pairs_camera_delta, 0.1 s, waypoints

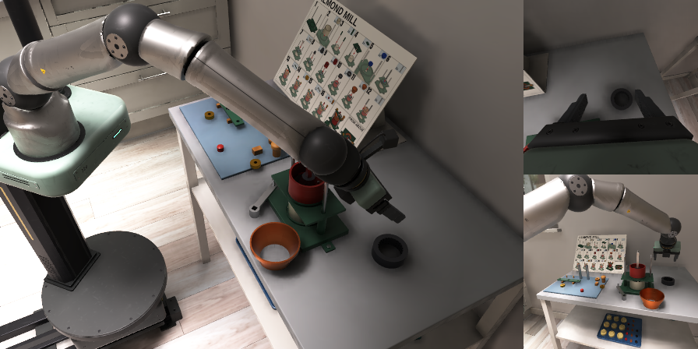R 235 45 866, 62 37 69, 34 67 -67, 88. Camera 806, -1 -71 -71

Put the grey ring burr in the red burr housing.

position x=+32 y=+80 z=+52 rotation rx=+0.6 ry=+2.9 rz=-0.3
